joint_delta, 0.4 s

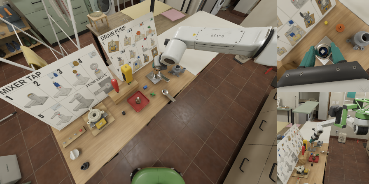R joints 38 87 -107 90 -121 53 59, 930 67 118, 52 6 -85, 11 -99 0, 47. Torso joints 549. Base. Head 0 63. Camera 505 195 570, 45 0 -89, 0 -100 0

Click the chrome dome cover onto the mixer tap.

R498490495494489495503491 B500500500 E500499
